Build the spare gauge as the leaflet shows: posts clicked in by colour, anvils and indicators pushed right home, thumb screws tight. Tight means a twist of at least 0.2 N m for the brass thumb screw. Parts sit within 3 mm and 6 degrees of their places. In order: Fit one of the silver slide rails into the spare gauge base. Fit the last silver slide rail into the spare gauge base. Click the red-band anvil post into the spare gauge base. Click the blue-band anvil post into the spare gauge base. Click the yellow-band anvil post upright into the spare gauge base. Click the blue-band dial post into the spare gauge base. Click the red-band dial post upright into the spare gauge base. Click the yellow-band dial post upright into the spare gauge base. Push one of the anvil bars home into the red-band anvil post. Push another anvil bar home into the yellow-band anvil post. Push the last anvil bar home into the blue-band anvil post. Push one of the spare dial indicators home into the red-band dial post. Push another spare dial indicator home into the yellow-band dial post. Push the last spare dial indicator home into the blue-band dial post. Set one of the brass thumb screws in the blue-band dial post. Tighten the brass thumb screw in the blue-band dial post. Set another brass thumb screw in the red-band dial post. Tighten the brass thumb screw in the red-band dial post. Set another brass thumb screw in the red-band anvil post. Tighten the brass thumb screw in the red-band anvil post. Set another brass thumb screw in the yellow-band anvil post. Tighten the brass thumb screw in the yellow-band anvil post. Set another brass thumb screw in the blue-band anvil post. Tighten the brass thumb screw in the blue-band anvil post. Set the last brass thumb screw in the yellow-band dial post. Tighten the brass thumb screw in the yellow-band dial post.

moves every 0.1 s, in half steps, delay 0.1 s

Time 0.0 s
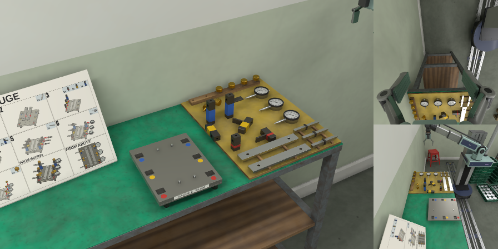C537 R658674620500600500545500411096e666625598

hold
R500496500
R500484500e500484500
R500466500e500466500
R500448500e500448500
R500434500e497434501
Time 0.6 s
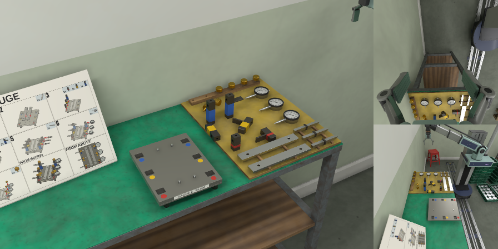C537 R658672620500600500545500411096e666623598

R500430500e497430501
R500432500e500432500
R500436500e500436500
R500442500e500442500
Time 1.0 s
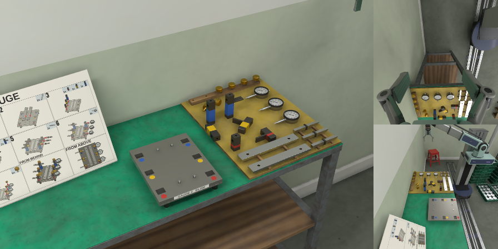C537 R658661620500600500545500411096e666612598

R500444500e500444500
R500448500e500448500
R500450500e500450500
R500460500e498458499
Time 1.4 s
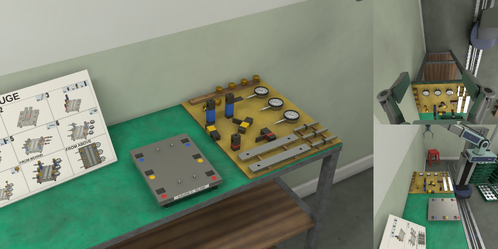C537 R658652620500600500545500411096e666603598

hold
hold
R500498500
hold
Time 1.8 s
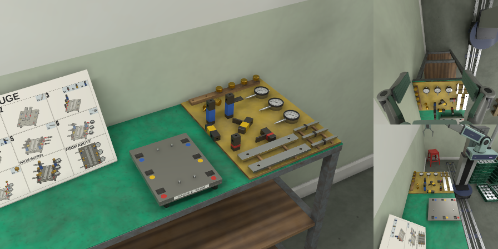C537 R658647620500600500545500411096e666598598

hold
B503500500
B512500500
B527500500
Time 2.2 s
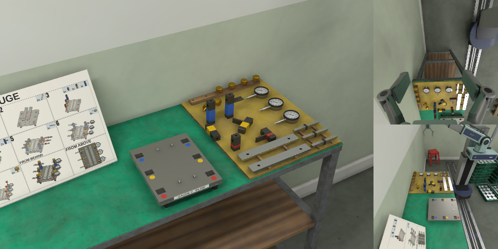C537 R658647620500600500545500411096e666598598

B542500500
B554500500
B561500499
B563500499
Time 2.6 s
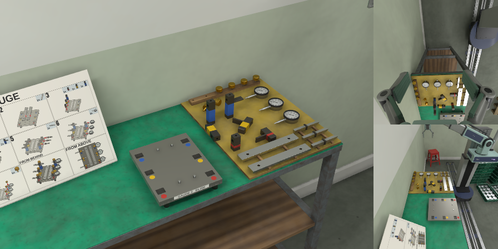C537 R642647612500600500545500411096e652598591

B561500499
B554501500
B543501500
B529500500
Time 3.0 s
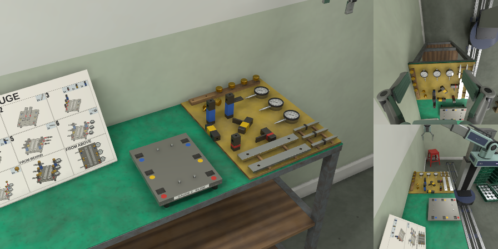C537 R620647600500600500545500411096e630598580

B514499500
hold
hold
hold
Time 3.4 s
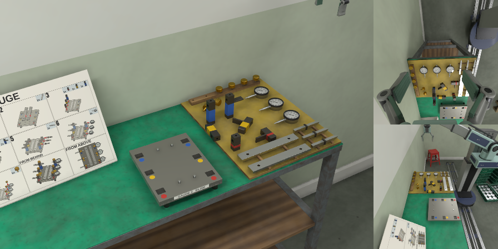C537 R615647598500600500545500411096e623598576

hold
hold
hold
R469508457500520500500
R436516414500538500500
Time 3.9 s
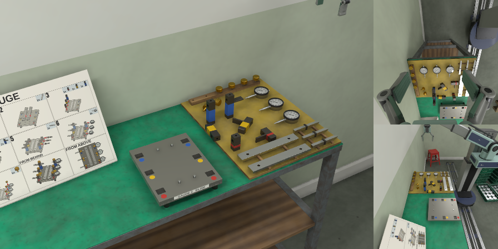C537 R616647598500600500545500411096e623598576

R408524375500554500500
R398526362500560500500
R398526362500562500500
R398526362500564500500
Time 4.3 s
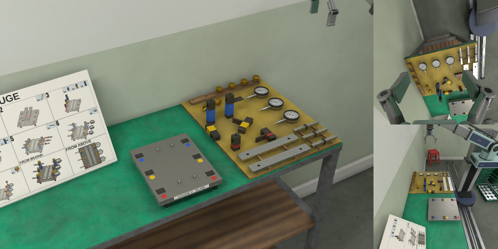C537 R604650583500600500522500402096e614601561

R396526361499562502500
R396526361499562502500
R398526362499562502500
R398526362499562502500
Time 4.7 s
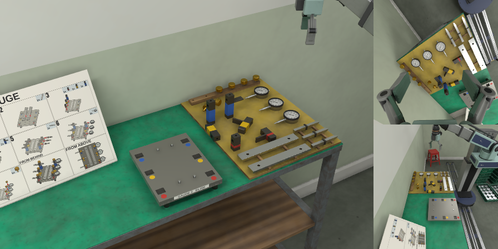C537 R587654561500600501488501401096e600605541

R398526362497564501500
R396526361497564501500
R396526361497564501500
R396526361499562502500
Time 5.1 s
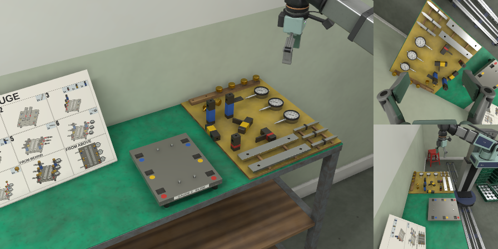C537 R571658538500600500454500411096e587609521

R396526361499562502500
R398526362499562502500
R398526362499562502500
R405524371499560502500
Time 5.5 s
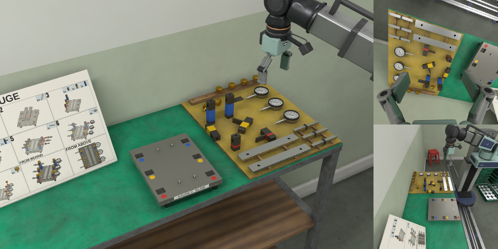C537 R554662516500600501427501432096e574613502

R428518406497544501500
R459512446
R483504479
hold
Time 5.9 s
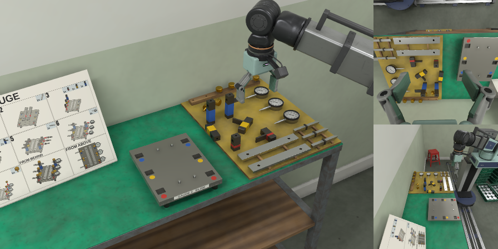C537 R542666499500600500411500454096e563615488

R499500497500500500500
hold
hold
hold
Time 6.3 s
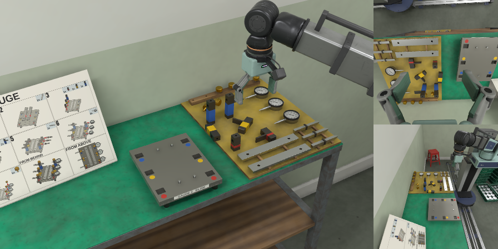C537 R541666498500600500411500455096e563616488

R514486504500508500500
R533474510500518500460
R572474520500542500460
R604494527500566500460
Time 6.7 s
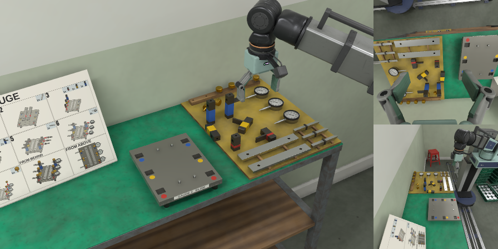C537 R544664499500600500408500460092e564614488

R618538531500592500460
R608582527500610500482
R577622519500622500500
R545648512500626500500
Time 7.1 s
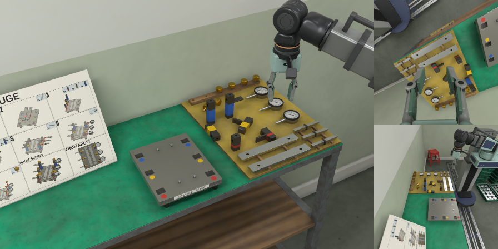C537 R561670503500600500400500509042e580618491

R522658505500624500500
R508660501500618500500
R502648501500602500500
R500630500500584500500
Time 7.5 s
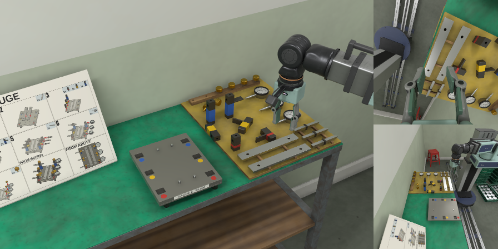C537 R565695505500600500428500569042e586638491

R500604500502558501500
R501578498502534501500
R501548498500516500500
R500526500500506500500
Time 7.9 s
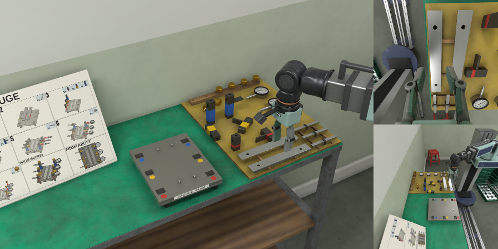C537 R565712504500600500453500589042e586653491

hold
R500504500
hold
hold
hold
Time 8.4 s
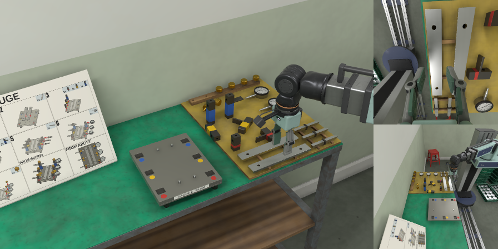C537 R565714504500600500455500589042e586656491

R500520500
R500540500
R500556500
R500556500
R500542500
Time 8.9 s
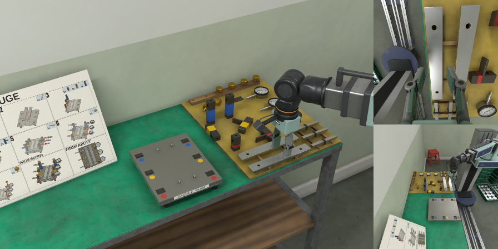C537 R565719504500600500455500589042e586660491

hold
hold
R500500500500500500460
R500500500500500500460
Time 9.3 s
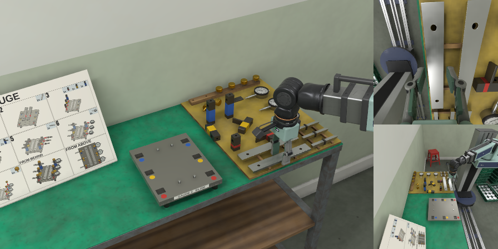C537 R565724504500600500455500589042e586664491

R500500500500500500460
R500500500500500500460
hold
hold
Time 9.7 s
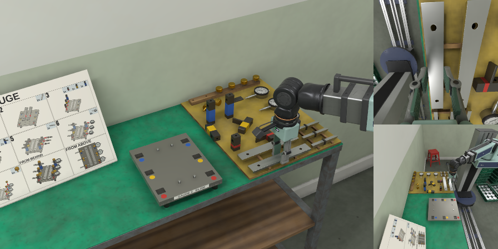C537 R565724505500600500455500589029e586664491

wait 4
R500472500500498500500
R494442499500492500500
R469410495500476500500
R438394492500458500500
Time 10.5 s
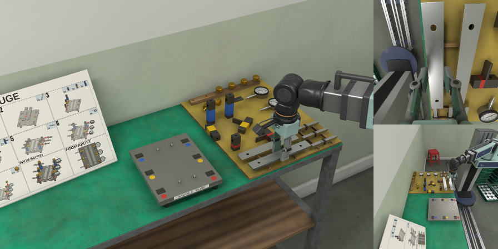C537 R565719504500600500453500588029e586661491

R397408486500440500500
R363434482500428500500
R341464478500420500500
R331484476500416500500
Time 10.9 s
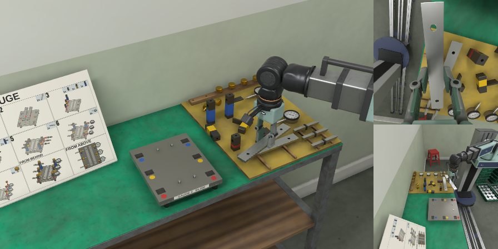C537 R549706502500600500427500568029e574650490

R327492474500412500500
R327496474499410502500
R327498474499410502500
R327498474499410502500
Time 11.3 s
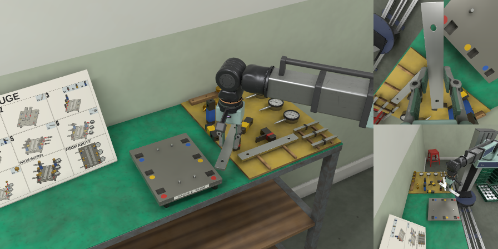C537 R521705498500600500403500526029e547648489

R329500475500414500500
R333502477500420500500
R347514479500432500500
R370526483499444502500
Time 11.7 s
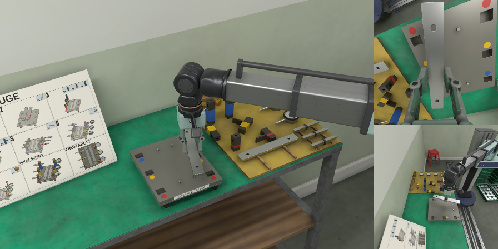C537 R494705495501600500402501479029e520648487

R412540486499462502500
R451546491499476502500
R482538496
R495522498
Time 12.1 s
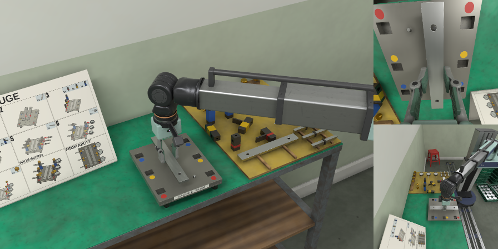C537 R479712492500600500409500458029e504653485

hold
R500502500
hold
hold
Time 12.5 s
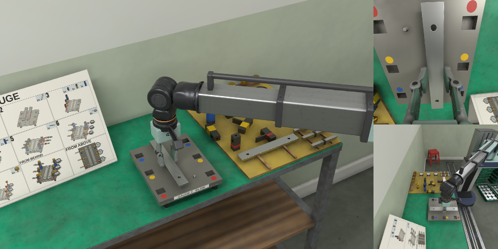C537 R479714492500600500410500457029e503656485

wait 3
R502496501
hold
hold
R503502499
R503508499
R503512499
R500514500
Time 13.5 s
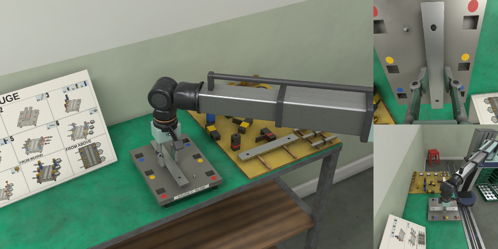C537 R479715492500600500410500457029e503657485

R500514500
R500512500
R502512501
hold
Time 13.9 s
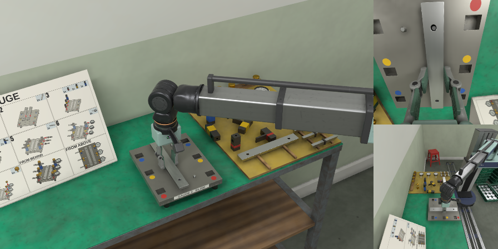C537 R479717492500600500410499457029e503659485

hold
R503500499501500498510
R503500499500500500507
hold
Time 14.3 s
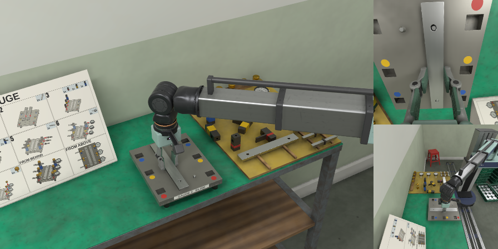C537 R479718492500600500410500457030e503659485

R500500500500500500500
hold
hold
hold
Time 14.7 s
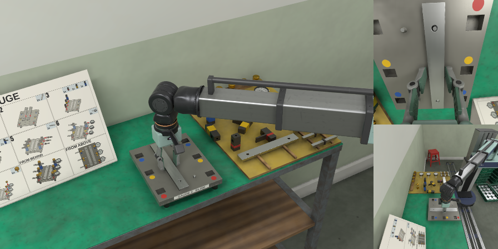C537 R479718492500600500410500457037e503659485

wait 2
R511474500500506500500
R529454500500516500505
R571446499500534500500
R615460497500552500500
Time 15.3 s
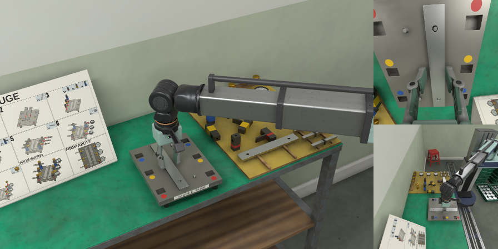C537 R481715492500600500408500460037e504657485

R652480499500572500500
R670490503500586500500
R677496512500596500500
R678498524500600500500
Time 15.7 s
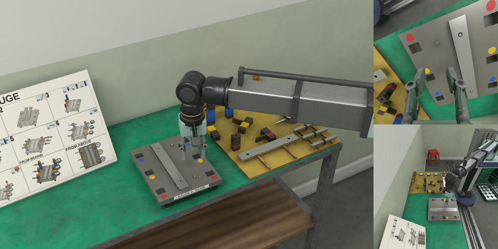C537 R501710492500600500400500493042e525653484

R674500544500602500500
R668500561500602500500
R659500581500600500500
R649500592499594497500
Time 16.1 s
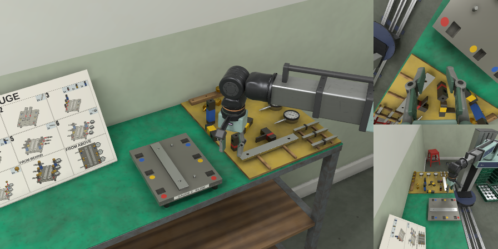C537 R529710498499600500412499547042e553652488

R634500596499582497500
R614504587501566498500
R582516566501546498500
R552526541501528498500
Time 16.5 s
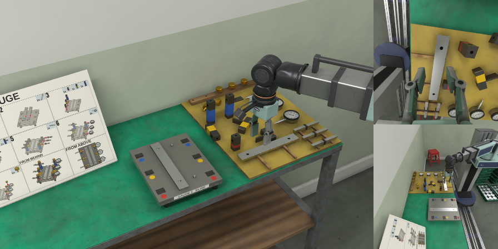C537 R552710512500600499444500583042e573652499

R526528521501514498500
R511520509
hold
hold
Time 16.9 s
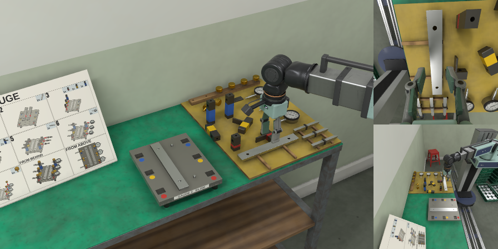C537 R559714518500600500455500589042e579655503

hold
R500520500
R498540499
R498558499
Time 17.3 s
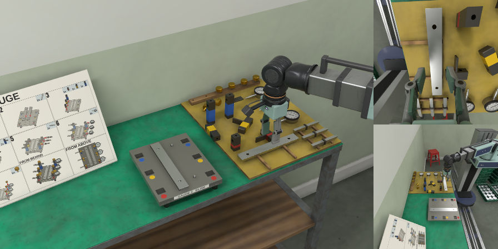C537 R559715518500600500455500589042e579656503

R498560499
R500542500
R500524500
hold
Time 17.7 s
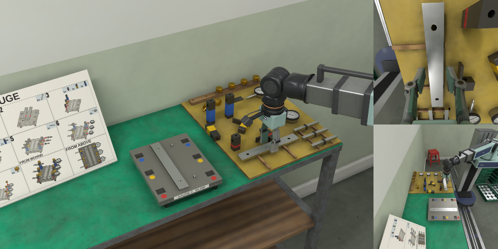C537 R559724518500600500454500589042e578663503

R500502500500500500460
R500500500500500500460
R500500500500500500460
hold
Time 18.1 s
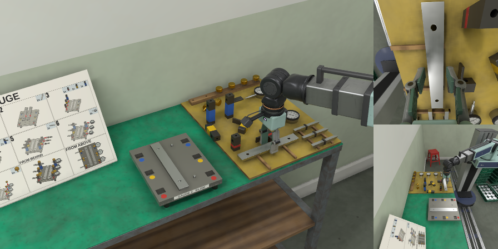C537 R559724518500600500454500589037e578664503

R500500500500500500470
hold
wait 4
R500472500500496500500
R495444498500490500500
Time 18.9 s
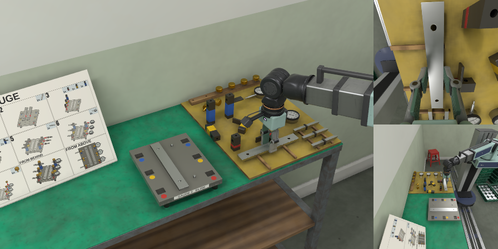C537 R559724518500600500454500589029e578664503

R473410492500472500500
R444394483500452500500
R403408471500430500500
R371432461500414500500
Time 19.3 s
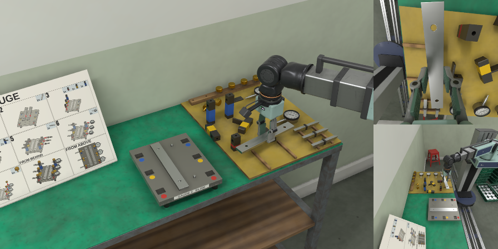C537 R554711517500600500440500580029e576655503

R347462455500404500500
R337482452500398500500
R333492451499394502500
R336496450499394502500
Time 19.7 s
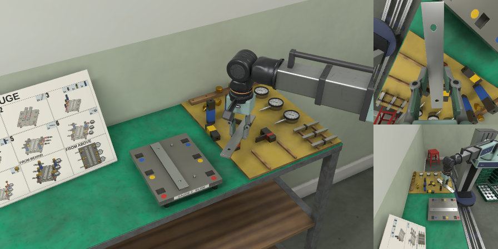C537 R530705510501600501408500539029e555648498

R336498450499398502500
R340504451500404500500
R355516456500418500500
R379528463500432500500
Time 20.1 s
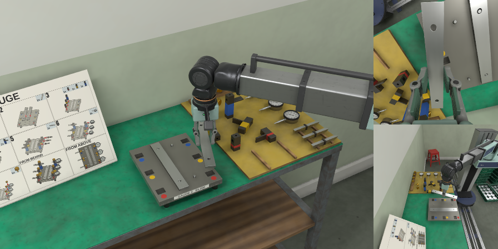C537 R504705502500600501401500483029e530648493

R419540474499454502500
R454546486499472502500
R483536494
R494522499
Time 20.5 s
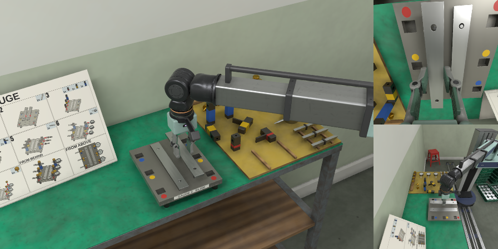C537 R490712498500600500409500458029e514653489

hold
hold
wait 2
R503504499
R501510498
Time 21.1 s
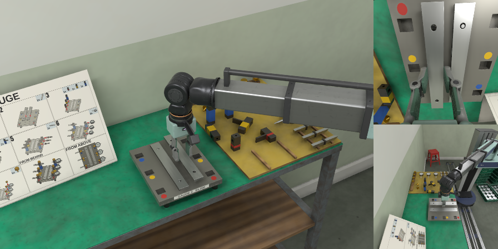C537 R490714498500600500410500457029e514656489

R501514498
R500514500
R500514500
R500514500
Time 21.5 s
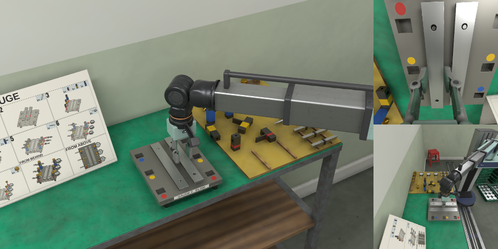C537 R490716497500600500409500458029e514658489

hold
hold
hold
R500502500500498500510
R500500500500498500507
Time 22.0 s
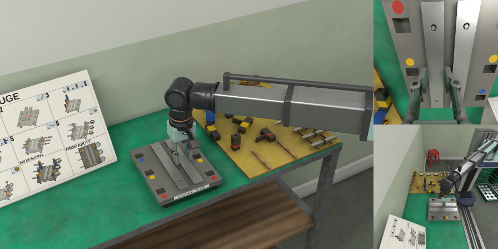C537 R490718498500600500410500457029e514659489

hold
R500500500500500500500
hold
hold
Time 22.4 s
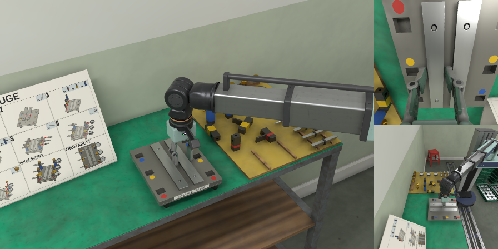C537 R490718497500600500410500457037e513659489

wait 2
R504474502
R513448506500500500505
R541428521500498500500
R573428538
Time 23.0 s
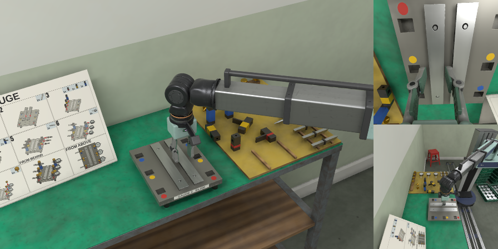C537 R491713498500600500410500457037e514657489

R608446558498496499500
R629464569498496499500
R640484574500496500500
R640494574500496500500
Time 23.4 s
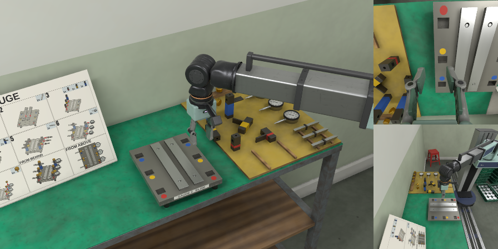C537 R507705507500600500411500455042e528648496

R630500568
R613502560501496498500
R581514543
R549526527
